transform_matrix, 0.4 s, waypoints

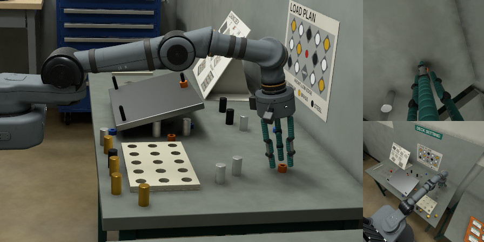R 784 -109 854, 20 -1 -98, 96 23 19, 38. Base. Camera 234 -1539 1483, 18 93 -33, 98 -17 5
matrix: -0.220 0.956 0.195 0.784 0.974 0.225 -0.005 -0.109 -0.049 0.189 -0.981 0.854; gripper: 0.038
base: 0.000 0.000 0.000

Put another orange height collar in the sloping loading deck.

matrix: -0.208 0.956 0.205 0.787 0.977 0.213 -0.001 -0.110 -0.045 0.200 -0.979 0.842
base: 0.000 0.001 0.000
